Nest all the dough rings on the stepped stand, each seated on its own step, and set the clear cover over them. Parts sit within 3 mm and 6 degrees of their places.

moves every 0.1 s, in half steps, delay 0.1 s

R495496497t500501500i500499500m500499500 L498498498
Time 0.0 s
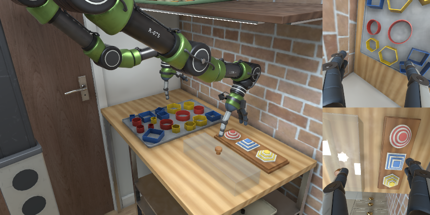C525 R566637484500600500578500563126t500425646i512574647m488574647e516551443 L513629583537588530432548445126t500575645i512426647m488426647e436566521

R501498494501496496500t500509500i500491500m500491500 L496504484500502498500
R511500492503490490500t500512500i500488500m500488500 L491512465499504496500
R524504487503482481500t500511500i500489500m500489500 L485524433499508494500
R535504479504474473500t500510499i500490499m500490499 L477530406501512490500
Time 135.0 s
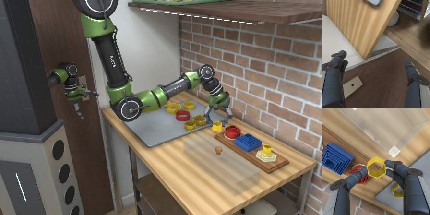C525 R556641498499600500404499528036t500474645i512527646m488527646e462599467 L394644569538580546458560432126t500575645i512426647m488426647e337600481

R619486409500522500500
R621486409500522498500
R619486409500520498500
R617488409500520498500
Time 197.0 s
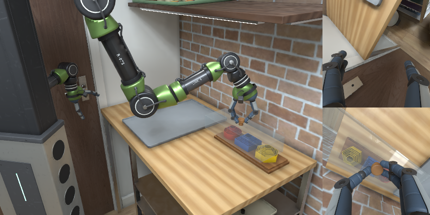C525 R574624478499600500407499537017t500483644i512517646m488516647e476595467 L394644569538580546458560432126t500575645i512426647m488426647e337600481

R572500551
R551506535
R531510522
R514508510
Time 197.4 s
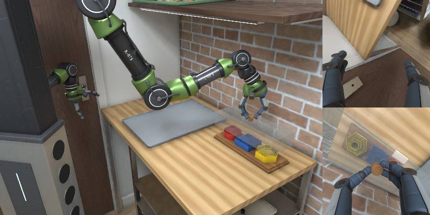C525 R585625486499600500407499537017t500483644i512517646m488516647e487590471 L394644569538580546458560432126t500575645i512426647m488426647e337600481

hold
hold
hold
hold
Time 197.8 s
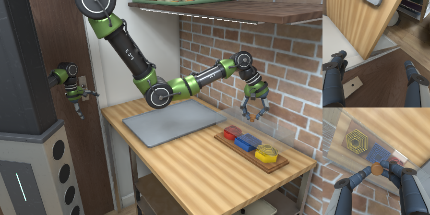C525 R587626487500600500407500537017t500483644i512517646m488516647e489589472 L394644569538580546458560432126t500575645i512426647m488426647e337600481

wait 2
R498510500503498504500
R498526502503496506500
R498546502503498506500
R498558500503498504500
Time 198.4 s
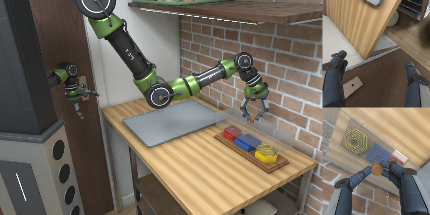C525 R587628487498600501407498536017t500483644i512517646m488516647e489589472 L394644569538580546458560432126t500575645i512426647m488426647e337600481

R498558498
R496548499
R496530499
hold
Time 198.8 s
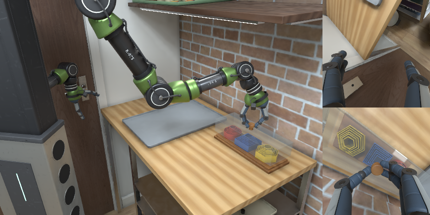C525 R587637488496600502406496535017t500483644i512517646m488516647e489589471 L394644569538580546458560432126t500575645i512426647m488426647e337600481

Rt500520492m500482492
hold
hold
hold
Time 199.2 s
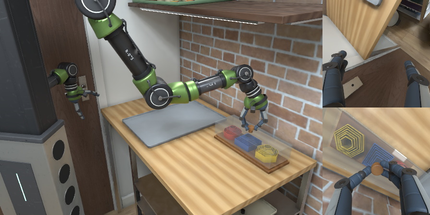C525 R587640488496600502406496535017t500482644i512517646m488516646e489590471 L394644569538580546458560432126t500575645i512426647m488426647e337600481

hold
hold
hold
R496494499
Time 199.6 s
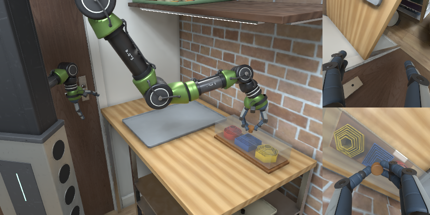C525 R587640488496600502406496535017t500482644i512517646m488516646e489590471 L394644569538580546458560432126t500575645i512426647m488426647e337600481

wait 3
R498500498
R496506499498500498500
R496510499
R496512499
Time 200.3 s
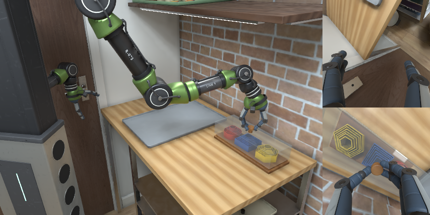C525 R587640488497600502406496535017t500482644i512517646m488516646e488590471 L394644569538580546458560432126t500575645i512426647m488426647e337600481

R498510498
R498510498
hold
Ri500482492
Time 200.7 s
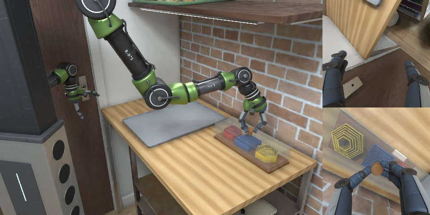C525 R586643488497600501406497535017t500482644i512517646m488516646e488590471 L394644569538580546458560432126t500575645i512426647m488426647e337600481

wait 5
R498498498t500510497i500491497m500490497
R498496498t500499500i500499500m500499500
Rt500499500i500501500m500502500
R498490498t500498500i500503500m500503500
R498470498t500497500i500504500m500504500
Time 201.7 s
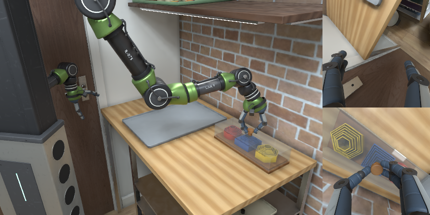C525 R586643488497600501406497535021t500480645i512518647m488518647e488590471 L394644569538580546458560432126t500575645i512426647m488426647e337600481

R494444499t500492500i500508500m500509500
R473426494t500484500i500516500m500517500
R446418489t500477500i500522500m500523499
R413432482t500473500i500527500m500527499
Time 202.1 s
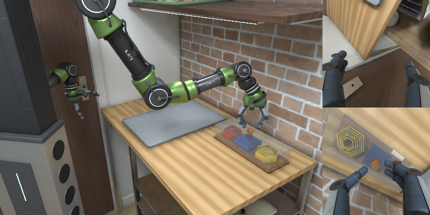C525 R585635487497600501406497535043t500469645i512529647m488530647e488590471 L394644569538580546458560432126t500575645i512426647m488426647e337600481

R386450475t500481500
R367468472t500489500m500512500
R361478471
R375482473
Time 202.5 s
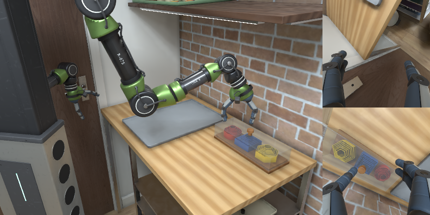C525 R568627484498600501406498535088t500447645i512552647m488552647e475595468 L394644569538580546458560432126t500575645i512426647m488426647e337600481

R398488478
R433492485
R462496491
hold
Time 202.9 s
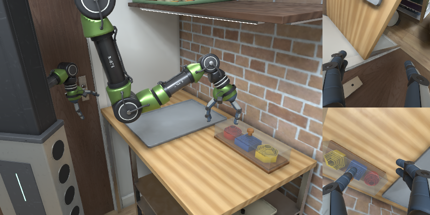C525 R553626481498600501406498535090t500446646i512553647m488553647e461599465 L394644569538580546458560432126t500575645i512426647m488426647e337600481

hold
hold
R498498498
hold
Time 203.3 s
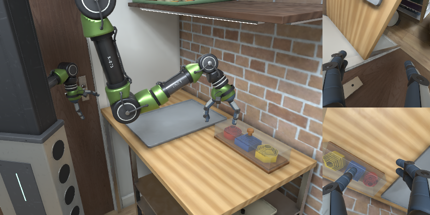C525 R552626481497600501406497535090t500446646i512553647m488553647e459599464 L394644569538580546458560432126t500575645i512426647m488426647e337600481

hold
hold
hold
hold
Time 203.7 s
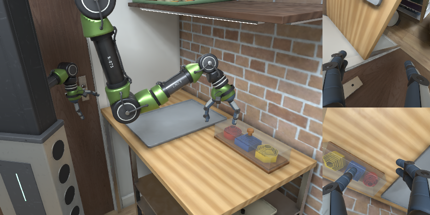C525 R552626481497600501406497535090t500446646i512553647m488553647e459599464 L394644569538580546458560432126t500575645i512426647m488426647e337600481

hold
hold
hold
hold
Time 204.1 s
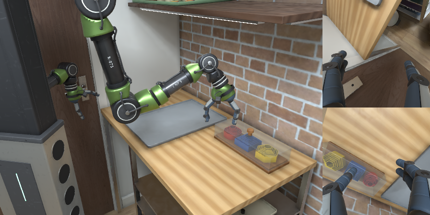C525 R552626481497600501406497535090t500446646i512553647m488553647e459599464 L394644569538580546458560432126t500575645i512426647m488426647e337600481

done
